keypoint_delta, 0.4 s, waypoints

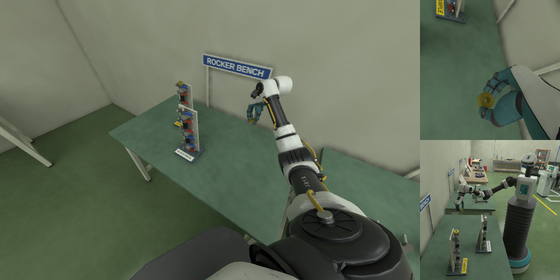R 240 461 605, 2 98 -19, -34 18 92, 23, tips 16 27 124, 24 67 125, 6 65 124, -10 43 56, -22 42 51. Base. Head -26 44. Camera 702, 1 72 70, 100 -2 0

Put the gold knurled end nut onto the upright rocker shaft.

R380444502505507529492498487t502520494i498489496m500491497r500500500l500500500 B500500500 E501500
